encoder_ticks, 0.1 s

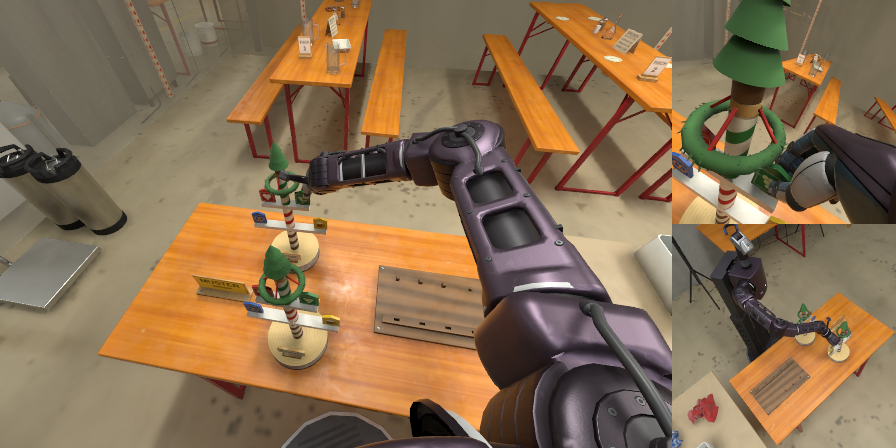R joints 88 31 -118 77 47 -41 109, 649 -132 278, 15 31 -94, 90 -43 0, 2, tips 13 31 104, 20 46 105, 5 45 105, -8 33 50, -18 33 45. Torso joints 779. Base. Head -20 50. Camera 124 -29 796, 60 -22 -77, -34 -94 0
3045,2398,708,2925,2582,1582,3294,2,13,31,104,20,46,105,5,45,105,-8,33,50,-18,33,45,779,0,0,2048,1821,2617

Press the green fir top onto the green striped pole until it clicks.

3044,2395,712,2928,2577,1567,3309,0,14,41,101,19,41,103,4,39,102,-8,33,49,-17,33,45,779,0,0,2048,1820,2617
